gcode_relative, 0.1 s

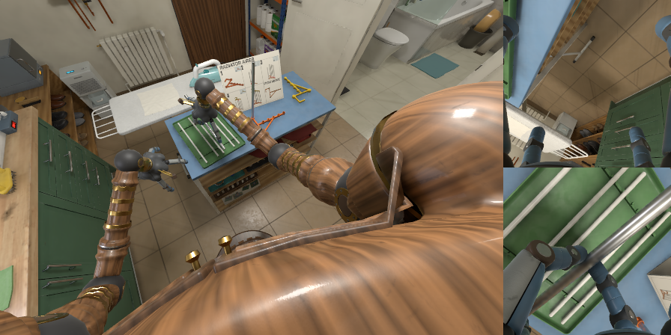R 821 -67 145, 34 13 -93, 27 -96 -4, 7, tips 0 -13 177, 145 0 158, 0 14 177, -145 0 158. L 641 211 100, 38 -7 -92, -92 2 -38, 195, tips 0 110 179, 110 0 179, 0 -110 179, -110 0 179. Base. Camera 97 -26 853, 43 -20 -88, -42 -91 0

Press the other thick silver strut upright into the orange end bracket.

T1 G91 G1 X-5.7 Y-18.1 Z12.3 A1.2 B-3.8 C0.5 S0.0
